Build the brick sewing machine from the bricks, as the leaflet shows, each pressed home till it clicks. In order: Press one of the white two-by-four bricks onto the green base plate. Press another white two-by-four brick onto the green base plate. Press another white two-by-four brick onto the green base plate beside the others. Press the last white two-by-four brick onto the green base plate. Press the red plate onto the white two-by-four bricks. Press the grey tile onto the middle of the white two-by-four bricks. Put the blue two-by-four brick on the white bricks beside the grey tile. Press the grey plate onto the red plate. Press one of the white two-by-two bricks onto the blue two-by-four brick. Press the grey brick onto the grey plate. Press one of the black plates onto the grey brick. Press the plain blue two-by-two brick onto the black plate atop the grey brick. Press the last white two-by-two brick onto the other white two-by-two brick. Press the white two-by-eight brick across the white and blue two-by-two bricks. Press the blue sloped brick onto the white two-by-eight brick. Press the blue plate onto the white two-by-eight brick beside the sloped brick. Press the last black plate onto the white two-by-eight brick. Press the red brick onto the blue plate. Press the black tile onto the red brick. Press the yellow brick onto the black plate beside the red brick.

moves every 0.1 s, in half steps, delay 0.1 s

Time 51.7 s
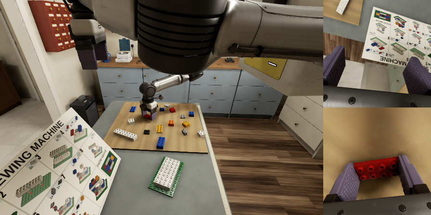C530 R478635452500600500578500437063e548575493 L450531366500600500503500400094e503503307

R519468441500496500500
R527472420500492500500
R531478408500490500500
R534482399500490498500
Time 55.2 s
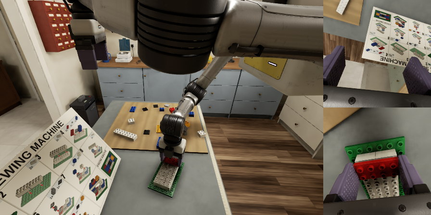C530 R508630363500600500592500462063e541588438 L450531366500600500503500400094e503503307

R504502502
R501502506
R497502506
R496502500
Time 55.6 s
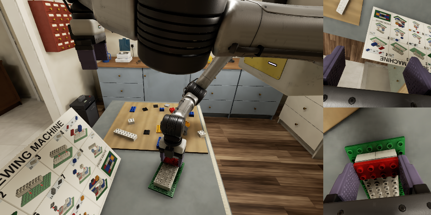C530 R509630363500600500592500462063e541588438 L450531366500600500503500400094e503503307

R498502496
R500504496
R502506500
R502510502
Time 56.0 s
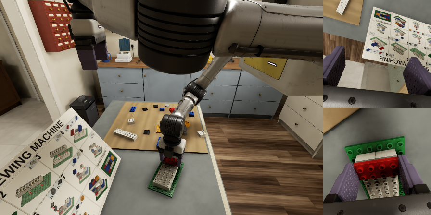C530 R508630363500600500592500462063e541588438 L450531366500600500503500400094e503503307

R502516502
R502520502
R502524502
hold
hold
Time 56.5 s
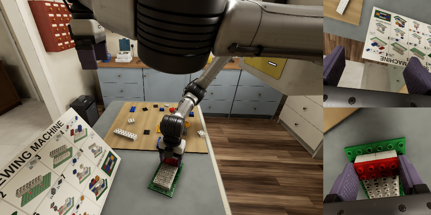C530 R508631363500600500592500462063e541588438 L450531366500600500503500400094e503503307

R502510500
R500502500500500500510
R500500500500500500508
hold
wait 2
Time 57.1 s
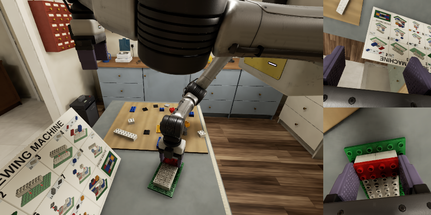C530 R508631363500600500592500462063e541588438 L450531366500600500503500400094e503503307

hold
hold
hold
R500484502
R499468508500500500473
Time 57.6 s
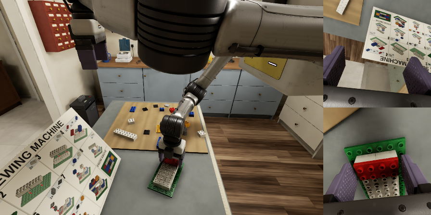C530 R508631363500600500592500462071e541588438 L450531366500600500503500400094e503503307

R498462536
R500466566
R501474595500502500500
R501480607500504500500
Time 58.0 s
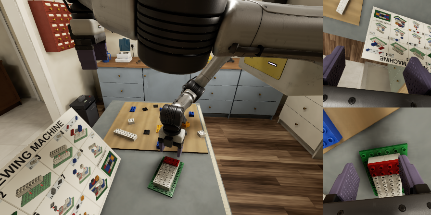C530 R508623373500600500592500462060e540588445 L450531366500600500503500400094e503503307

R500484613502504500500
R500488613502504498500
R500494615
R500496615500504500500
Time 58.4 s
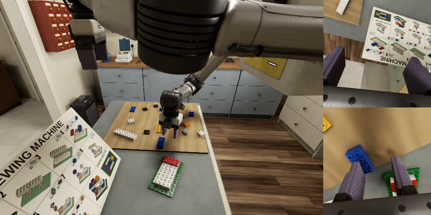C530 R508620396500600500591500459044e544587466 L450531366500600500503500400094e503503307

R500498615500504500500
R500498615500504500500
R500500613500504500500
R500500613500504500500
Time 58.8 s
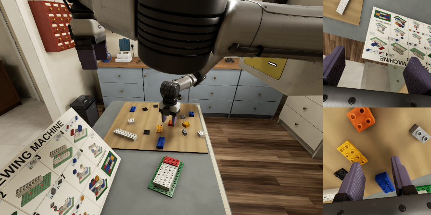C530 R508620421500600500590500456044e551581487 L450531366500600500503500400094e503503307

R500502615502504500500
R500502615502504500500
R500504615500504500500
R500506615500504500500
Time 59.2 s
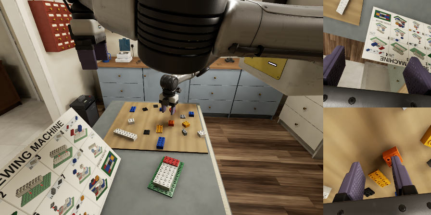C530 R508620445500600500589500454044e560571505 L450531366500600500503500400094e503503307

R500508615500504500500
R500508613500504500500
R499510611
R501512605500502500500
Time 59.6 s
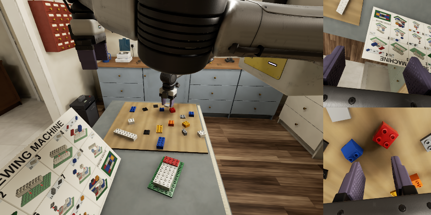C530 R507622469500600500587500451044e569559518 L450531366500600500503500400094e503503307

R501514591
R501514574500502500500
R500516550
R500516530
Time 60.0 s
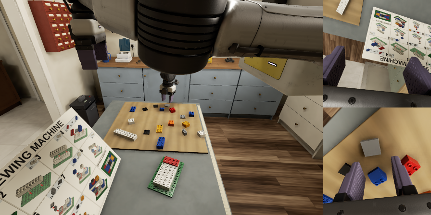C530 R507625487500600500587500450044e574550525 L450531366500600500503500400094e503503307

R500510514
hold
hold
hold
R500510498
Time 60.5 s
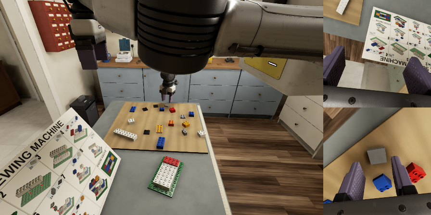C530 R507626490500600500587500450044e575549525 L450531366500600500503500400094e503503307

R500522498
R500532500
R500536500
R502530500
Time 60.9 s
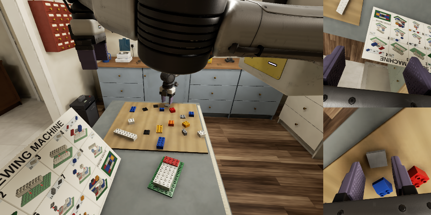C530 R507630490500600500587500450044e574552524 L450531366500600500503500400094e503503307

R502522500
hold
hold
hold
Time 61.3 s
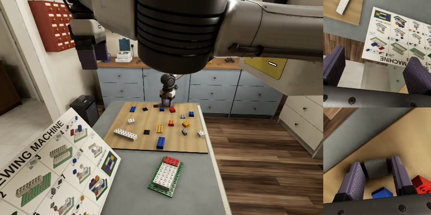C530 R508635490500600500587500450044e574554522 L450531366500600500503500400094e503503307

R498500500500500500460
R500500500500500500460
R500500500500500500460
R500500500500500500460
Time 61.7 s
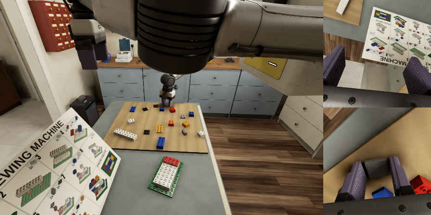C530 R507635490500600500587500450040e574554522 L450531366500600500503500400094e503503307

hold
hold
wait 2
R500484498
R499466494
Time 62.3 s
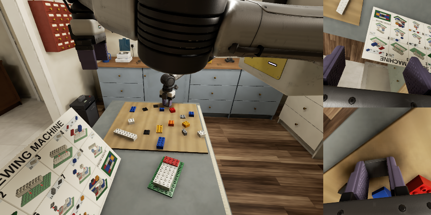C530 R507635490500600500587500450031e574554522 L450531366500600500503500400094e503503307

R499452472
R499448446500498500500
R498452414
R495462396500498500500
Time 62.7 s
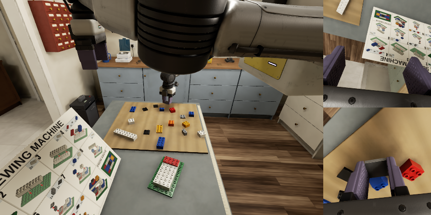C530 R507626484500600500587500451031e573552523 L450531366500600500503500400094e503503307

R494472388500496498500
R496478386500496498500
R496484384500496500500
R496488384
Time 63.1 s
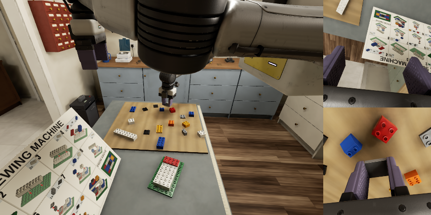C530 R507619461500600500588500453031e566561516 L450531366500600500503500400094e503503307

R496490384500496500500
R496492384500496500500
R496496384500496500500
R496498384
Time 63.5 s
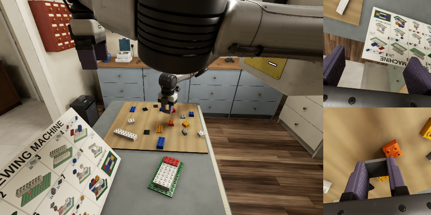C530 R506617437500600500589500455031e556573501 L450531366500600500503500400094e503503307

R496500384500496500500
R496500384
R496502384498496500500
R496504384
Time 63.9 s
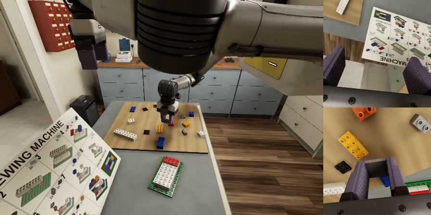C530 R505617412500600501590500457031e547581481 L450531366500600500503500400094e503503307

R496508384500496500500
R496510384500496500500
R496510386
R496512386498498500500
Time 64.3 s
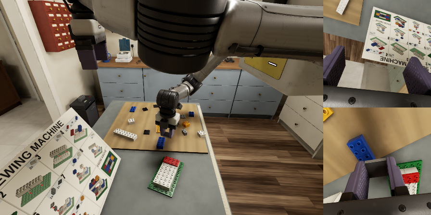C530 R504618387500600500591500460031e540585459 L450531366500600500503500400094e503503307

R496516388500496502500
R497520394
R497524410498498500500
R497526428
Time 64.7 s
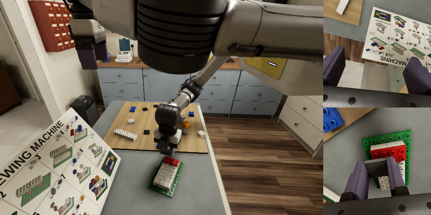C530 R504621366500600501592500461031e536585438 L450531366500600500503500400094e503503307

R498528454
R499524476
R501516492
hold
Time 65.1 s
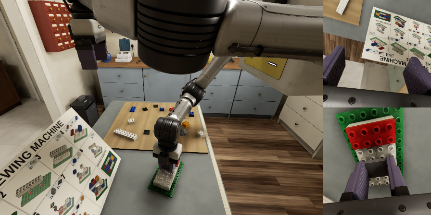C530 R503627352500600500592500462031e537584427 L450531366500600500503500400094e503503307

hold
hold
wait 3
R500506502
R500514502
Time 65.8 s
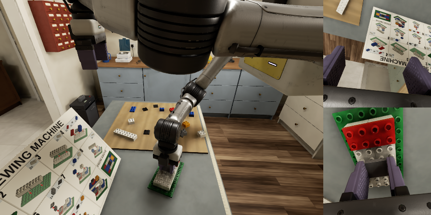C530 R504628352500600500592500462031e537584427 L450531366500600500503500400094e503503307

R500514502
R500508498
R498504496
R500504496502500500500
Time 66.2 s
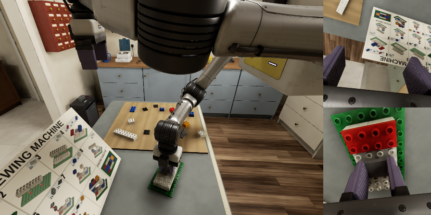C530 R503630352500600500592500462031e537584427 L450531366500600500503500400094e503503307

R502504498
R504504502
R503502506
R499502506
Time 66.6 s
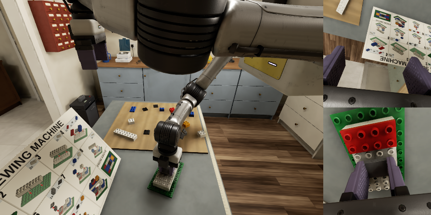C530 R503630352500600500592500462031e537584426 L450531366500600500503500400094e503503307

R496500502
R498500496
R500502496
R502506500
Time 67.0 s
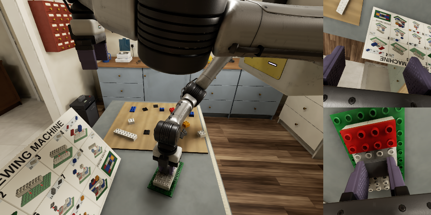C530 R503630352500600500592500462031e537584426 L450531366500600500503500400094e503503307

R502512502
R502516502
hold
hold
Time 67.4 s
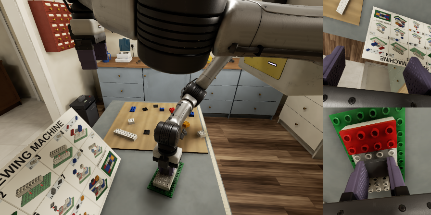C530 R503631352500600500592500462031e537584426 L450531366500600500503500400094e503503307

R500506502
R500502500500500500510
R500500500500500500509
hold
hold
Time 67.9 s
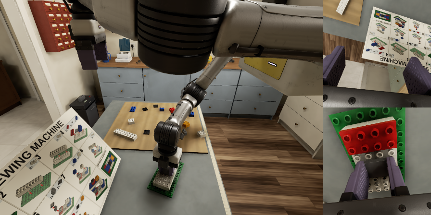C530 R503631352500600500592500462031e537584426 L450531366500600500503500400094e503503307

hold
hold
hold
R500492500
R500486500500500500472
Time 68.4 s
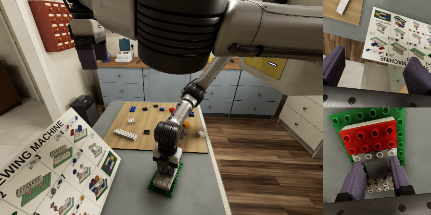C530 R503631352500600500592500462040e537584426 L450531366500600500503500400094e503503307

R498488500
hold
hold
hold
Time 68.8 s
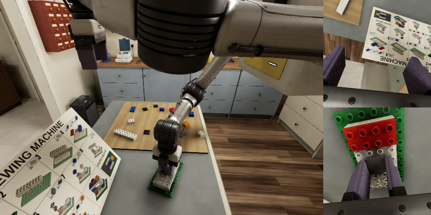C530 R503629352500600500592500462022e537584426 L450531366500600500503500400094e503503307

hold
hold
R500506500
R500510500
R502512500
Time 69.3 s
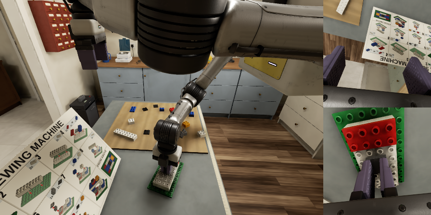C530 R503629352500600500592500462012e537584426 L450531366500600500503500400094e503503307

R500510500
R500510500
R500514500
hold
hold
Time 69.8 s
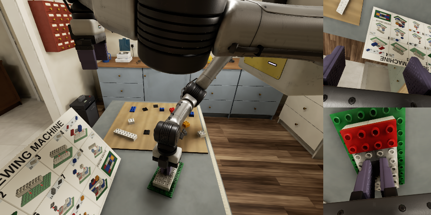C530 R503630352500600500592500462012e537584426 L450531366500600500503500400094e503503307

R499496510
R497478523502498500532
R494466547500492500500
R488468570500488500500
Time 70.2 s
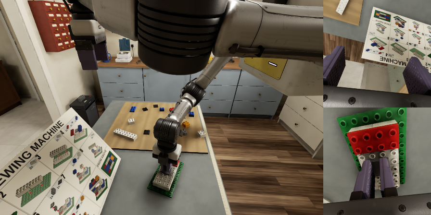C530 R503627355500600500593500463012e537584428 L450531366500600500503500400094e503503307

R487478592500486500500
R486482602500484500500
R487490606500484500500e494490601
R486498602500484500500
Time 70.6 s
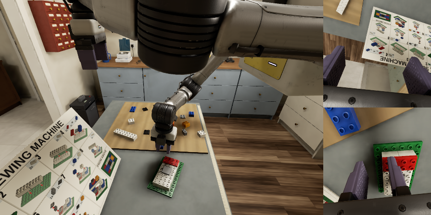C530 R500623371500600500596500472033e535584445 L450531366500600500503500400094e503503307

R487506588500488500500
R490512570500490498500
R495518545
R497520525502498500500
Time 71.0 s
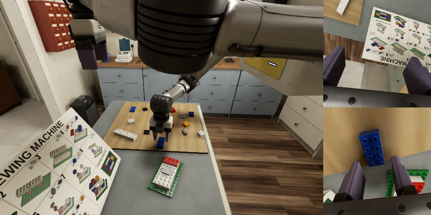C530 R498624390500600500598500481044e536582462 L450531366500600500503500400094e503503307

R499514510
hold
R498500500
hold
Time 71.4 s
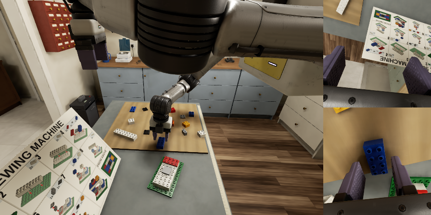C530 R497626394500600501598500482044e537582465 L450531366500600500503500400094e503503307

R500502500
R500508500
R500518500
R500526500
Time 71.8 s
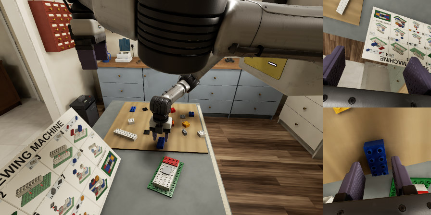C530 R497627394500600501598500482044e537582465 L450531366500600500503500400094e503503307

R500532500
R500528500
R500520500
hold
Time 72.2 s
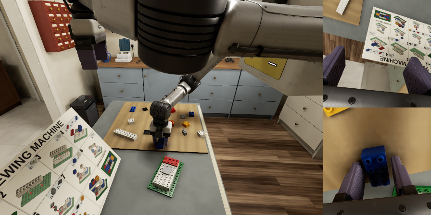C530 R497633394500600501598500482044e538583464 L450531366500600500503500400094e503503307

hold
R500500500
R500500500500500500460
R500500500500500500460
R500500500500500500460
hold
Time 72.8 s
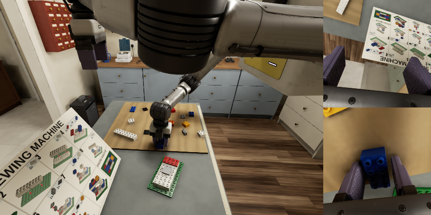C530 R497634393500600501598500482042e538583464 L450531366500600500503500400094e503503307

R500500500500500500463
hold
hold
hold
R499486494500496500500
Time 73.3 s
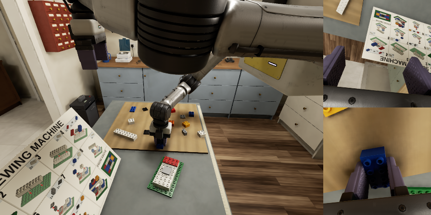C530 R497634393500600501598500482031e538583464 L450531366500600500503500400094e503503307

R501472488500492500500
R499466478498484500500
R500468470500474500500
R501472460500468500500
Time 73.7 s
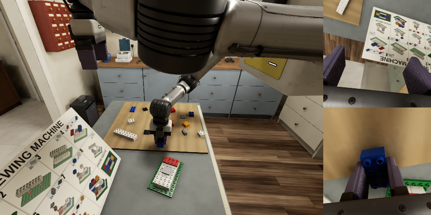C530 R497629391500600500599500488031e536582463 L450531366500600500503500400094e503503307

R500474454500464500500
R502478453500462500500
R500480452500462500500
R502484449500462500500
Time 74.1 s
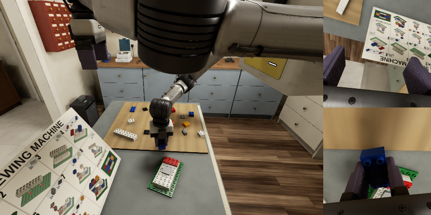C530 R497624381499600500598500518031e531579457 L450531366500600500503500400094e503503307

R502486447500462500500
R502488449500460500500
R500490450500462500500
R500492450500462500500
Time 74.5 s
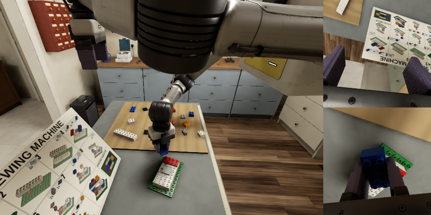C530 R498621370499600500589500545031e526576448 L450531366500600500503500400094e503503307

R502494447500462498500
R502496447498462500500
R502498447498462500500
R502500449500462500500
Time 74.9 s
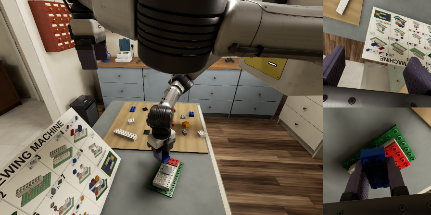C530 R498620360500600500576500565031e522572438 L450531366500600500503500400094e503503307

R502502447500462500500
R500506450500462500500
R500510452500464500500
R501516456500470500500
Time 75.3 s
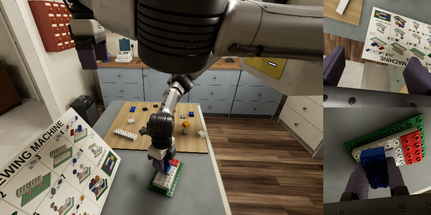C530 R498620349500600500554500584031e520569428 L450531366500600500503500400094e503503307

R501522462500476500500
R501526472498486500500
R500526486
R502516496
